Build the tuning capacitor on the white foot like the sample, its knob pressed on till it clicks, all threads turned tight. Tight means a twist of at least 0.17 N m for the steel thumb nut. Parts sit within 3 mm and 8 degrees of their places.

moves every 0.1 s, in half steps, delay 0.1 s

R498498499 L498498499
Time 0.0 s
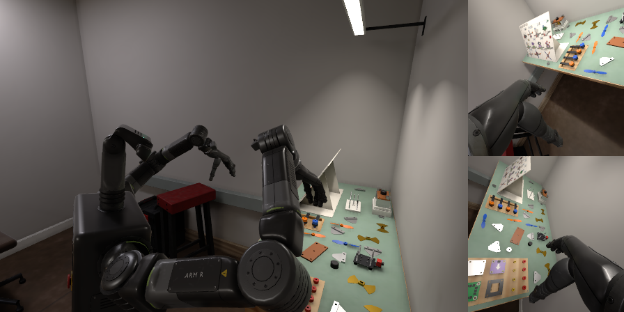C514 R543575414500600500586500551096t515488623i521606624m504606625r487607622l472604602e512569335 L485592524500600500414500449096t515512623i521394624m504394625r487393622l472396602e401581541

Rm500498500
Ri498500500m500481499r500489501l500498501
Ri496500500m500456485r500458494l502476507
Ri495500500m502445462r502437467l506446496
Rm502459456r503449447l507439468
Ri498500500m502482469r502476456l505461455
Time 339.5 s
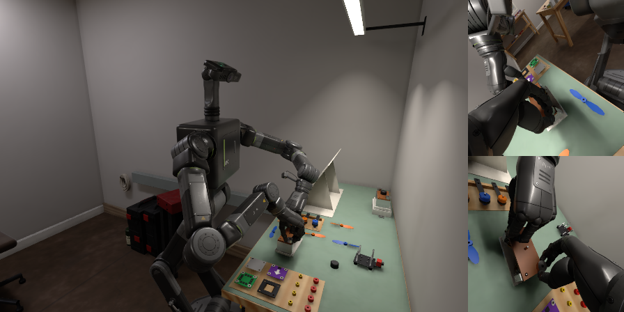C514 R551631459500600500599500511015t515529624i524561625m506557624r490542556l478541551e477598396 L556631487500600500577500564016t516472624i524442625m507441625r490459558l479461553e575575577

L499496504500556500500r500499498l500499499
L499498504500546500500
hold
Lt500477492i498512495r499499499l500499499
hold
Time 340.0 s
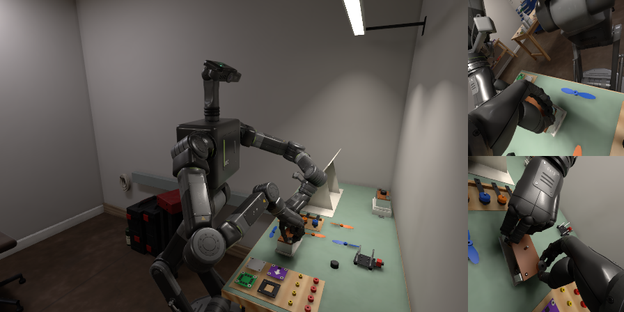C514 R551631459500600500599500511015t515529624i524562625m506558625r490543556l478541551e477598396 L556631487500600500590500543016t516472624i524441625m507441625r490458556l478460552e577575570

hold
L499498504500520500500
L499498504500540500500
L499498504500552500500
L499496504500550500500
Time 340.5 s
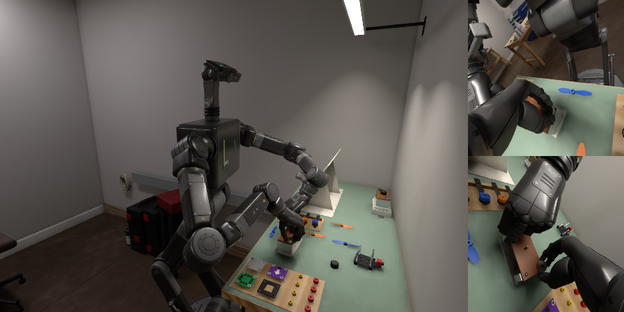C514 R551631459500600500599500511015t515529624i524562625m506558625r490543556l478541551e477598396 L556631487500600500598500520016t516472624i524441625m507441625r490458556l478459551e577575565

L499496502500534500500
hold
hold
Lt497477493r500499500l500499500
hold
L499498504500510500500
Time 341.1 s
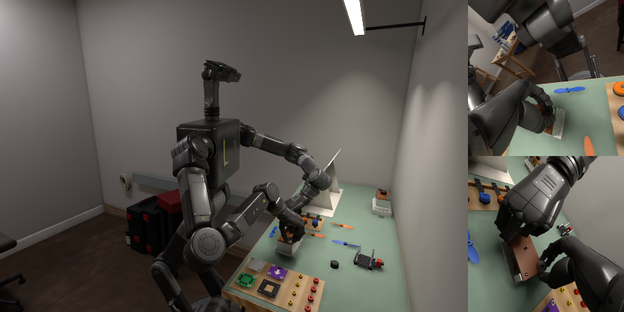C514 R551631459500600500599500511015t515529624i524562625m506558625r490543556l478541551e477598396 L557631487500600500600500510016t517472624i524441625m507441625r490457556l478458551e577575561

L499498504500526500500e503490476
L499498502500542500500
L499498502500548500500
L499498502500540500500
hold
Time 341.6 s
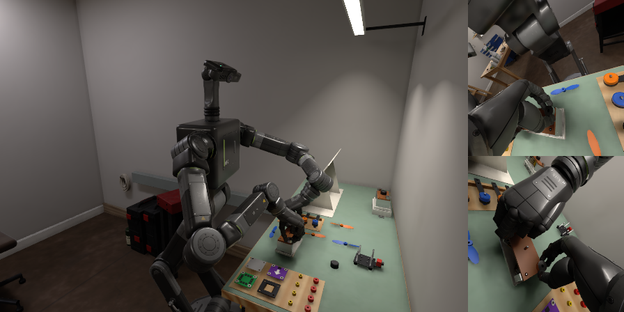C514 R551631459500600500599500511015t515529624i524562625m506558625r490543556l478541551e477598396 L557631487500600500599500484016t517472625i524441625m507441625r490457556l478458551e577573553

Ri498490497 Lt497477492m499509496
hold
hold
L499498504500518500500
L499496504500536500500
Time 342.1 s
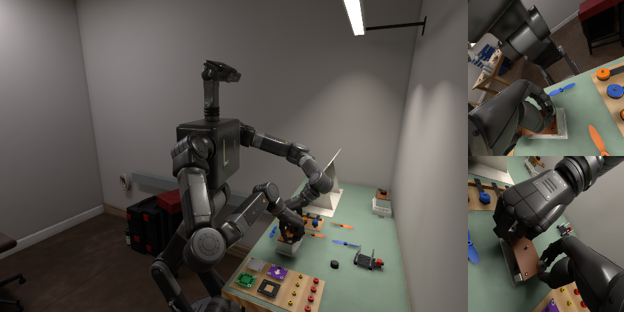C514 R551631459500600500599499511015t515529624i523562625m506558625r490543556l478541551e477598396 L556631487500600500597500476015t513471624i524441625m506442625r490457556l478458551e577573552

L501496504500548500500t502478492i497514495
L501496504500546500500
Rt500518495i499488496m500494498 L501498504500532500500
Rt500520494i498487495m500493497
Rt501522493i498486495m500492497
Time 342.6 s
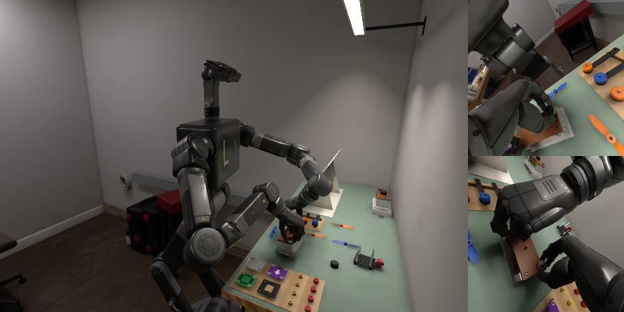C514 R551631459501600500599499511015t515529624i524562625m506557625r490543556l478541551e477598396 L557631487499600500586501450015t516471624i524440626m506443624r490457556l478458551e576572545

Li497516494m500506497
hold
Lt499488497i499508498m500503499
L499498504498498499500t500501500i501500500m500501500
L499496504498488499500i500499500m500499500e504494509
L499496504500474500500t500501500i500498500m500498500
L499494504501452498500t500501500i500498500m500497500
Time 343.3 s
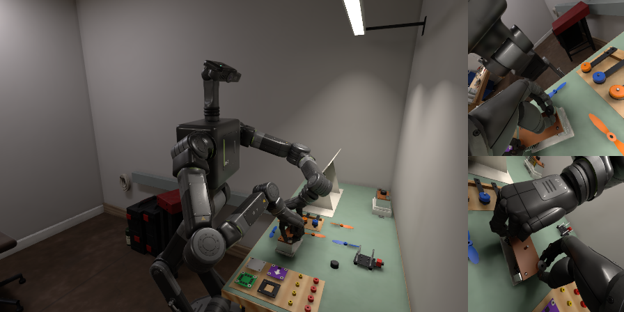C514 R551631459500600500599499511015t515529624i524561625m506557625r490543556l478541551e477598396 L557631487500600500588500453019t516474624i524438626m506442625r490457556l478458551e577571547

L499496504500428500500t500502500i500497500m500497500
L497496503500412500500t500503500i500495500m500492500r500501502l501502502e506510581
L497498503500404500500i500496499r500502506l500501502
L498500501500414500500t500501500r500501505l501502506
L498502499498430499500t500498500r500501503l500500504
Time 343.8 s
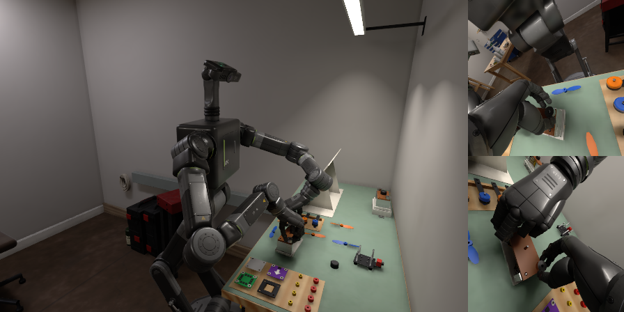C514 R551631459500600500599500511015t515529624i524561625m506557625r490543556l478541551e477598396 L556631487500600501598500520029t516477624i524433625m506433625r490459561l478460554e577574564

L498500499498456499500t500497500r500500502l500500502
L498500501498478499500r500500502l500500502
Lr500500502
Lt500498500r500500502
L498498501500500500500r500500502l501500501
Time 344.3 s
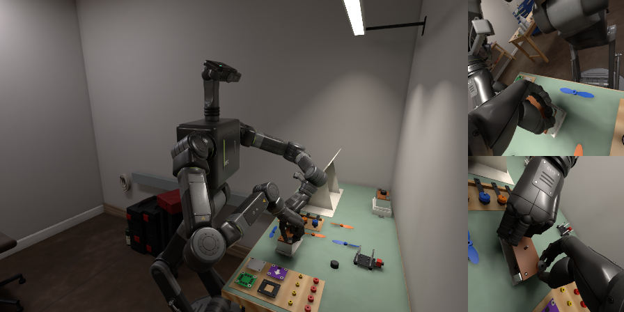C514 R551631459500600500599500511015t515529625i524561625m506557625r490543556l478541551e477598396 L557631487500600500592500540028t515475625i524432625m506433625r490459564l478460558e577575569

Lt500497499r500500502l501500501
hold
Rt500517495i498489496m499495497 Lr500501501l500501501
R497496503498498499500t500506499i499496499m500498499 Lt500497500
R497496503498494499500t500499500i500501500m500501500 Lt500496500
R497496503500476500500t500499500i500501500
R497496503500458500500t500499500i500502500m500502500
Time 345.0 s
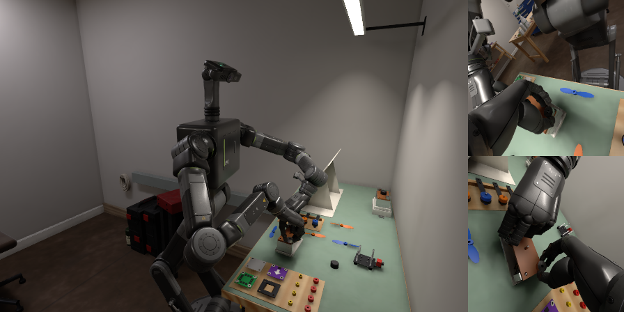C514 R551631459500600500598500520019t515527625i524563626m506558625r490543556l478541551e477597395 L557631487500600500592500540027t515474625i524432625m506433625r490460566l478461560e577575569

R497498503500446500500t500498500i500502500m500502500 L498498501
R498500501500444500500t500496500i500504500m500507500r500499501l500499501
R498500501500460500500m500510500r500500503l501498503
Rt500500499i500502500m500510500r500498506l501498505 Lt501496499
Rm500504500r500499503
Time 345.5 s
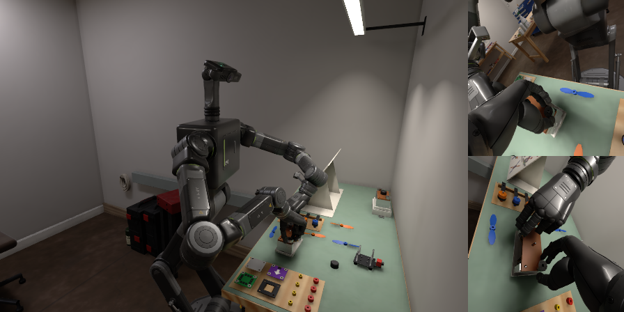C514 R550631459500600499587500549029t515525624i524567626m506570625r490542560l479539555e476590390 L557631487500600500592500540027t515474625i524432625m506433625r490460566l478461560e577575569

Rt500502500m500499500r500497504
Rr500498504l500500502 Lt501496499
R498498501t500505500i500494500m500495500r500499505l500500504 L498498499t500498500i500504500m501505500
R496498505t500505500m500495500 L500498500t500499500
Rt500505500i500494500m500495500 Li500504500m500505500
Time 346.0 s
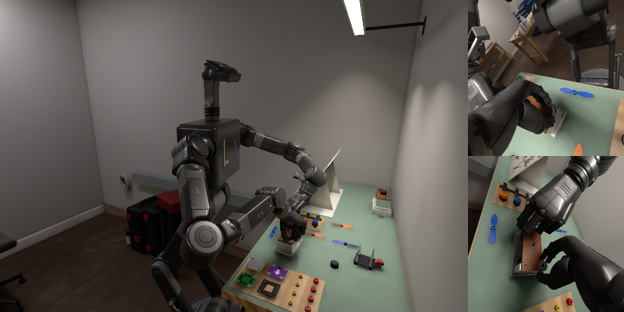C514 R550631459501600499587500549020t515528625i524563626m506564625r490540566l478539559e476591390 L557631487500600500592500540023t515475625i524436625m507437625r490460566l478461560e577575569

R496498505t500499500i500499500m500495500 Lt500499500i500504500m500505500
Rm500495500 Li500504500m500505500
Rt501508498i499494499m500497499 L499498502i500505500m500505500
Rt502521494i498488497m500492496r500500497l501500498 L499498502500510500500i500505500m500500499
Rt503531489i497484494m499487493 L499498502500528500500t500496499i499500500m500502499
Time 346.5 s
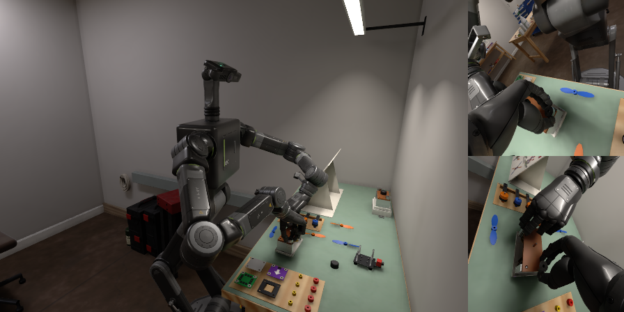C514 R550631460501600500587500549017t515530624i524561626m506562625r490540565l479539559e476591390 L557631487500600500593500536020t515475625i524440626m507440626r490460566l478461560e577575569

Rt504533487i497483493m499485492r500500497l501501497 L501498502500546500500t501484496i498505498m499507497r500500499l501499499e505490460
Rt503528489i497485494m499487494r500500497l501501497 L499498502500552500500t502475492i498510496m499513495r500500497l501500497
Rt503529488i497484494m500486493r500500497 L499498502500544500500t502475492i498512495m499513494
Rt502528489i497485494m500487494r500500497l500500498 Li498513495r500500497l501500497
Rt501523491i498487495m500489495r500500497l500500498 Lt499474491i497514495m500514494r500500497l501499497
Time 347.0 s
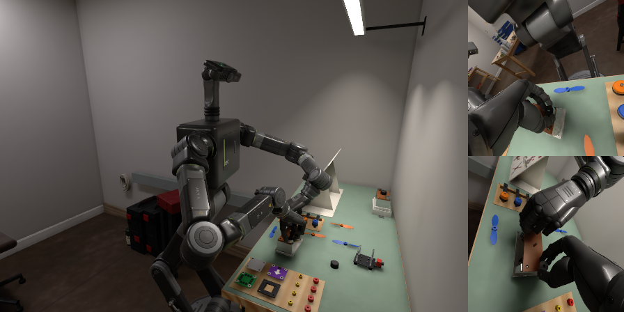C514 R550631460500600500587500549015t516531624i524561626m506562625r490540561l479540555e476591390 L557631487500600500600500506015t518471624i524440625m506442625r490460562l479461556e577574560

Rt501524491l500500498 Lt499471489i497515494m500515493
Rt501523491r500501497l500501498 Lt499468486i497517493m499516491r500500497l500500498
Rt501528489i497485494m499487494l500501498 L498498506500504500500r500499497l500500498
Rt502531487i497483493m499485493 L499498504500516500500l500500498
Rt502532486r500501499l500501499 L498498501500530500500t498472489i497515494m502514493r500499498l500499498
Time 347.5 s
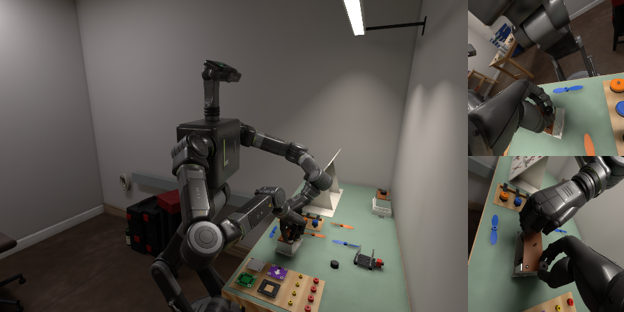C514 R550631460500600499587500548015t516531624i525560625m505561625r490541557l478541552e476591390 L557631487500600500600500500013t517470624i524441625m503443625r490459558l479460553e577574559

Rl500501499 L498498501500540500500t498471488m502515492r500499498
Rr500501499 L497496503500540500500t497469487i496517493m501516492
L499496504500528500500m500516492r499499499l500499499
L497498503500514500500t496469487r499499499
Rr499502499
